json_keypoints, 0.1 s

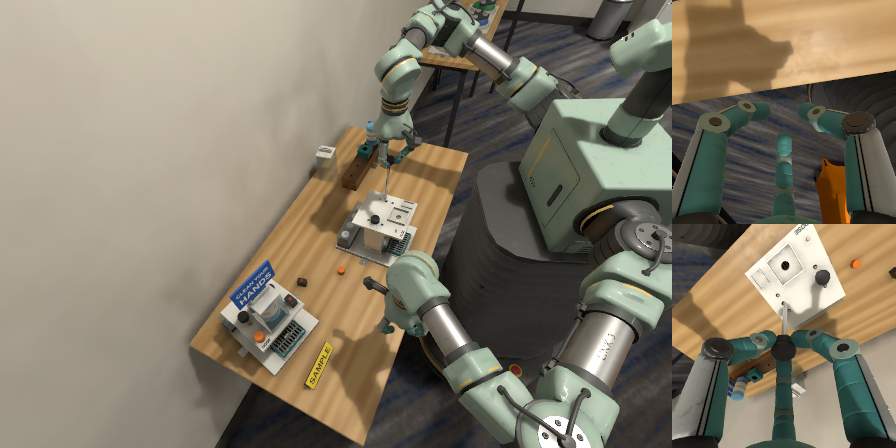R 452 -102 319, 0 0 -100, 100 6 0, 20, tips 0 -18 146, 15 8 146, -17 10 146. L 419 274 140, 0 0 -100, 0 -100 0, 34, tips 0 25 147, 22 -12 147, -22 -13 147. Base. Camera 494 548 884, 11 -60 -79, -99 -9 -7
{"right": {"points": [452.0, -101.8, 439.1, 432.3, -103.0, 319.1, 472.2, -100.8, 319.2], "thumb": [0.0, -17.6, 145.6], "index": [14.8, 8.3, 146.3], "middle": [-16.9, 9.6, 146.1]}, "left": {"points": [419.7, 273.9, 260.3, 419.5, 246.9, 140.3, 419.5, 300.9, 140.3], "thumb": [0.0, 25.1, 146.5], "index": [21.6, -12.3, 146.8], "middle": [-21.7, -12.6, 146.7]}, "base": [0.0, 0.0, 0.000]}

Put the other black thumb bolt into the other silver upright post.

{"right": {"points": [454.8, -99.7, 434.1, 440.1, -103.0, 314.3, 465.5, -101.7, 313.9], "thumb": [0.0, 1.2, 135.5], "index": [-11.2, -4.7, 129.3], "middle": [9.3, -5.1, 129.6]}, "left": {"points": [419.8, 273.8, 260.3, 419.5, 246.8, 140.3, 419.5, 300.9, 140.3], "index": [21.9, -12.5, 146.9], "middle": [-22.0, -12.7, 146.8]}}
